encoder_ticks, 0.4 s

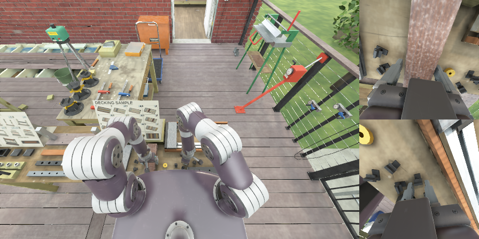R joints -31 57 36 99 2 -12 -37, 294 -49 28, 1 0 -100, 92 -39 1, 30. L joints 2 20 95 65 -44 0 43, 280 199 38, 0 0 -100, 3 -100 0, 84. Torso joints 897. Base. Head 0 55. Camera 15 1 923, 57 0 -82, 0 -100 0
1693,2698,2456,3171,2065,1909,1624,30,2076,2273,3126,2792,1543,2049,2542,84,897,0,0,2048,2048,2673

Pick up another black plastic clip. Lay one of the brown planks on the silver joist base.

1693,2703,2455,3166,2066,1911,1623,0,2077,2281,3128,2782,1543,2049,2541,44,897,0,0,2048,2047,2673
